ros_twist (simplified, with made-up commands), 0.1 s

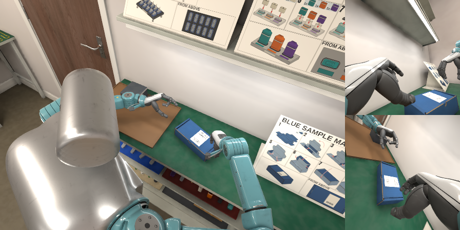R 517 -119 968, 5 6 -100, 62 78 8, 52, tips 15 13 124, 21 80 126, 4 80 125. L 516 173 970, 29 -86 -42, -75 7 -66, 41, tips 15 -8 125, 15 -85 126, 6 -43 74. Base. Camera 37 -357 1741, 45 48 -75, 76 -65 3

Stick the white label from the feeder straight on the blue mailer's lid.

finished: true
